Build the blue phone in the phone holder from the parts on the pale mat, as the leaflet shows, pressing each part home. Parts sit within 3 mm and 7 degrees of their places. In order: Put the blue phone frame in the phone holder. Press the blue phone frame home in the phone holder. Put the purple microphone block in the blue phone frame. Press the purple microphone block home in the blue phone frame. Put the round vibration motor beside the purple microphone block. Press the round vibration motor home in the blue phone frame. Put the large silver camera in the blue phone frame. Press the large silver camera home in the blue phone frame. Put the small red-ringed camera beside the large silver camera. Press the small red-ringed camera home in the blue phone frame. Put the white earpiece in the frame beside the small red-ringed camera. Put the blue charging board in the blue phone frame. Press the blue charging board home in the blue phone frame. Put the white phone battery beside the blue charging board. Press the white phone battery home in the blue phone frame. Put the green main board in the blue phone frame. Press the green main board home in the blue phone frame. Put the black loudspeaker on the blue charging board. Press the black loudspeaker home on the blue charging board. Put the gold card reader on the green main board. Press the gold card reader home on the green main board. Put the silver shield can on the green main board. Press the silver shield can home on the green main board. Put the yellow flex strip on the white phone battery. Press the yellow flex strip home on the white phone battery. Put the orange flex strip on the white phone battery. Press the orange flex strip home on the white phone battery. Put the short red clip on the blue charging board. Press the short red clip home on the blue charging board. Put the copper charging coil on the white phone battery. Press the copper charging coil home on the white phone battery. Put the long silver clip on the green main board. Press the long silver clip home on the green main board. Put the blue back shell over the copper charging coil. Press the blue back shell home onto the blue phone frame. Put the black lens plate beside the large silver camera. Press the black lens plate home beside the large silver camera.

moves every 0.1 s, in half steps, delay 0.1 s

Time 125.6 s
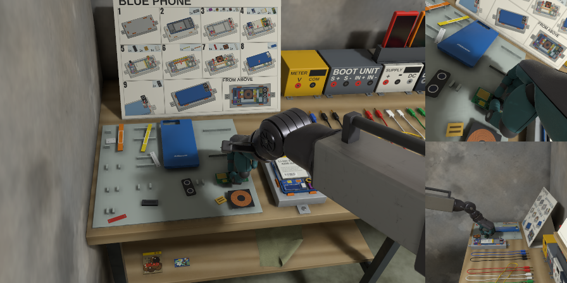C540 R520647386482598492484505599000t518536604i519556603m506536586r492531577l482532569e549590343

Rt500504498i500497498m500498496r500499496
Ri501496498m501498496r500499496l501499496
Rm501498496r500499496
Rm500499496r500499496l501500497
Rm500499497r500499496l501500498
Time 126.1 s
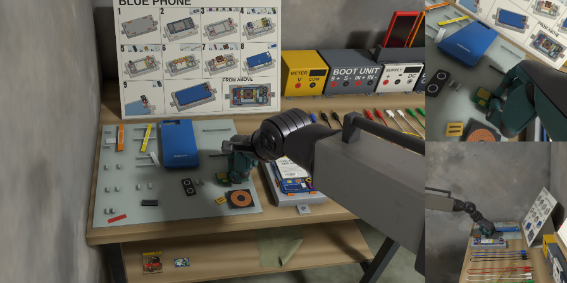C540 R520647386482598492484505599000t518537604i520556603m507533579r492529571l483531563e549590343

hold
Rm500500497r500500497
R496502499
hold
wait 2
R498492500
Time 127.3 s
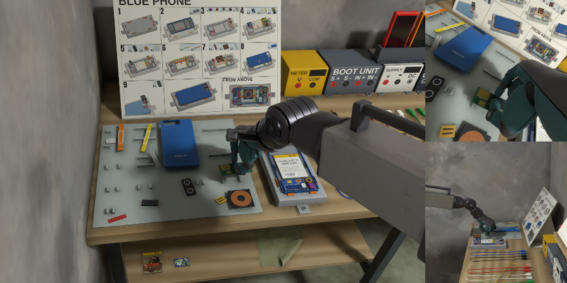C540 R523638389482598492484505599000t518537604i520556603m507533575r492529569l483530561e553582346

R571490549
R575496549
R573498549500500500500
R570500546
R557504537
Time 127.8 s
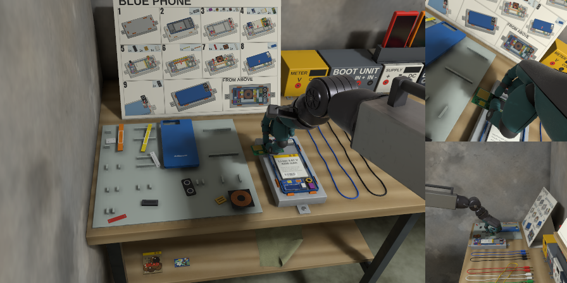C540 R542636402482598492484505599000t518537604i520556603m507533575r492529569l483530561e570581357

R541508528
R519510515
R505512505
hold
hold
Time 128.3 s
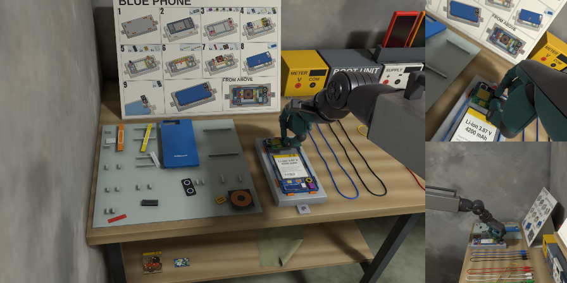C540 R550639407482598492484505599000t518537604i520556603m507533575r492529569l483530561e574583361

hold
hold
R496508499495504503500
R496516501490508506500
R498516502493506505500
R498510500
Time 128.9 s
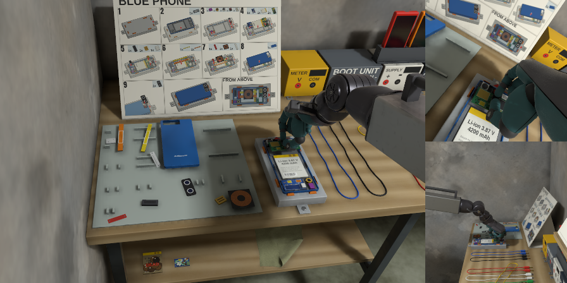C540 R550641407479597489487509599000t518537604i520556603m507533575r492529569l483530561e574585362

R498506500
R498502500500500500500
Ri500497499
R498500500
hold
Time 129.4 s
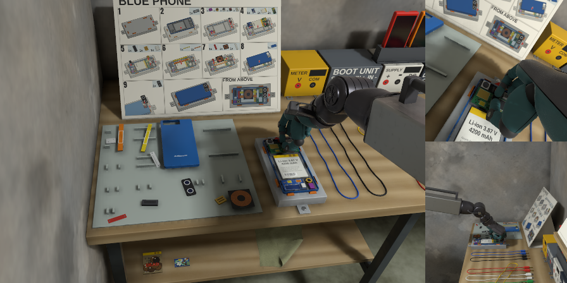C540 R550642407479597488488509599000t518537604i519556604m507533575r492529569l483530561e575585362

hold
R498500500
R498502500
hold
Ri500497499
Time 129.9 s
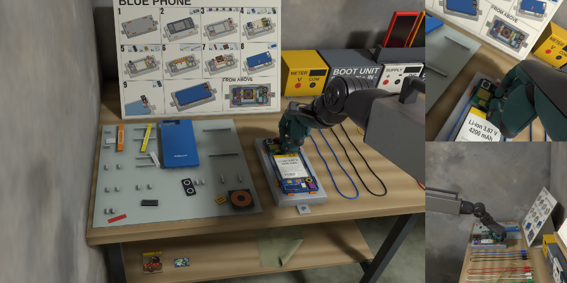C540 R550642407479597488488509599000t518537604i519557604m507533575r492529569l483530561e575586362

Rt500501499i500499499r500500499
Rt500499500i500501500r500500499
Rr499500500
Rt500498500i500501500r499500500
Rt500497500i499504501m500501503r500500503l500500502
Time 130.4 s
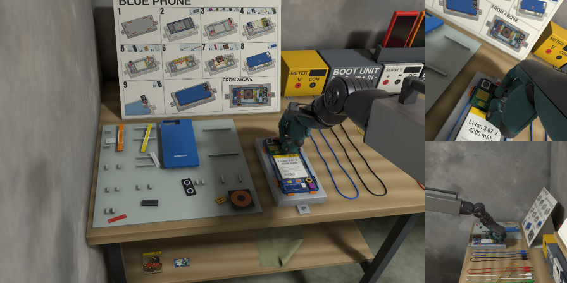C540 R550642407479597488488509599000t517536604i519557604m507533575r492529569l483530561e575586362

Rt500498500m500500505r500501503l499501504
Rt500500499i500502500m500500506r500502506l500501505
Rt500501500m500501506l500501504
Rm500501503
Rm500501503r499500502l500501504
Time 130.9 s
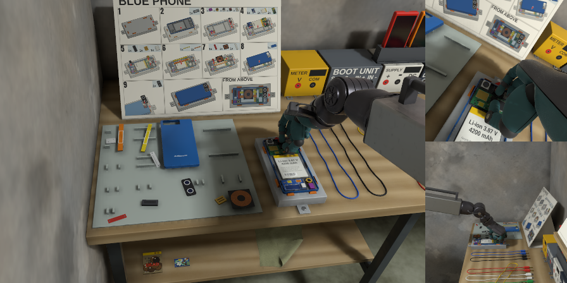C540 R550642407479597488488509599000t518535604i519560604m507534583r492531576l482531567e575586362

Rm499501502r499500502
Rm499501502
Rm500501502
R498494500m500502502
R498492498498500498500
R499494494496500489500
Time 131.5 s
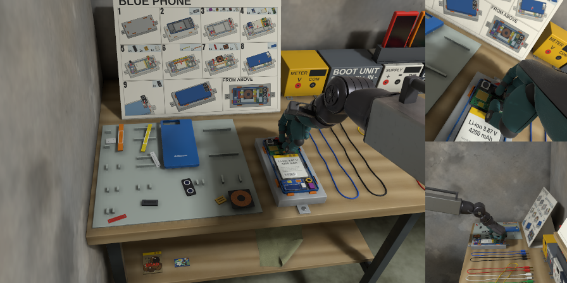C540 R550641407479597488488509599000t518535604i519560604m506536586r491531578l482532570e575585362

R500498492497498479500
R500498490496498472500
R500500490493498474500
R499504494496500483500
R498510498
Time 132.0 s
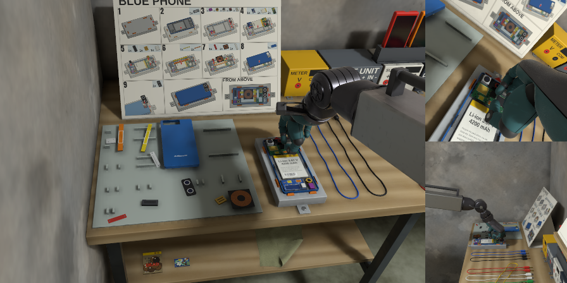C540 R551641404498599484489516598000t518535604i519560604m506536587r491531578l482532570e567582363

R498514500
R498516500
R498520498
R499520496i499503503
R497518495i498504505
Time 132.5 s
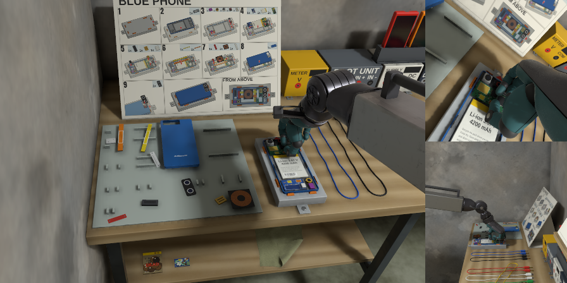C540 R551644405498599485489515598000t518535604i520558600m506536587r491531578l482532570e567584363

Ri498505506
Ri498506507
Ri498507508
Ri497508508
Ri497509509
Rt500499500i497511509
R497506495t500498500i497513509
R495496493i496514509
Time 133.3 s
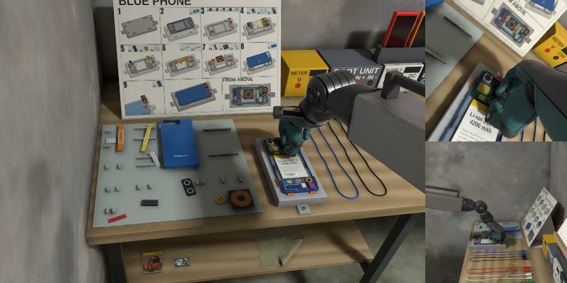C540 R551643405498599485489515598000t517535604i519558602m506536587r491531578l482532570e567584363

R484480488i496514508
R467468482500500502500i497513506
R443470471501502504500i499506502
R425482461503502505500i501494496
R418494455503502505500i502491494
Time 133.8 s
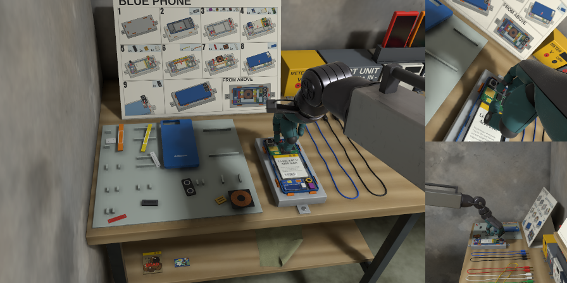C540 R543637400496599485490514598006t517533604i516572610m506537587r491531578l482532570e559579356

R414498454503504507500i502492495
R412500454503504507500
R412500454503502507500
R414502454503502505500
R414502454503504505500
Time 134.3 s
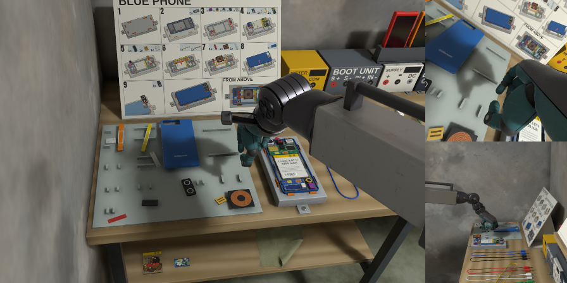C540 R520636388491599488492511599001t517533604i518563605m506536587r491531578l482532570e542579344

R413500456503504507500
R414500454503502507500
R414500454503502507500
R414500454503504507500
R415502457503504507500
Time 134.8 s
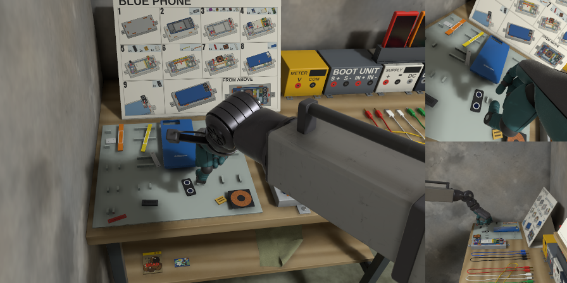C540 R497637375485599492494508600001t517533604i519563605m506536587r491531578l482532570e524580333

R421504460503502505500
R438514468503502505500
R456524476
R476526489
R493522496
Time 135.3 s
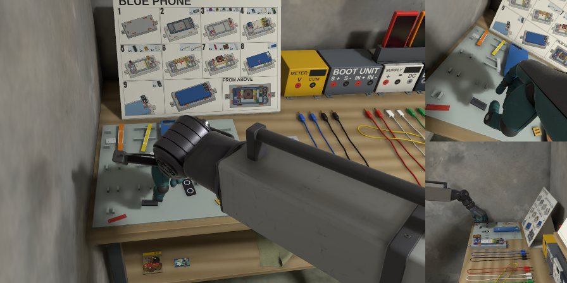C540 R481640367482598494496505600001t517533604i519563605m506536587r491531578l482532570e513585326

R500514500
R500506500
hold
hold
R494508501500498500500
R490516500500496500500
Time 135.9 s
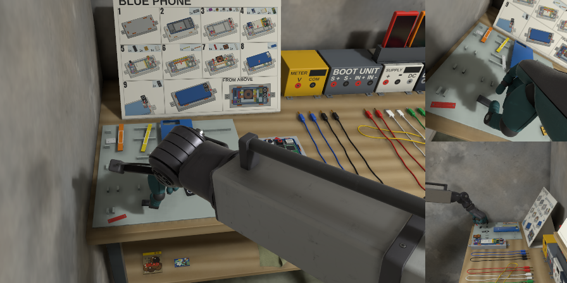C540 R481643367481598494496505600001t517533604i519563605m506536587r491531578l482532570e512587326

R488522499500496500500
R488522499500496500500
R492520498
R496516499
R500510500
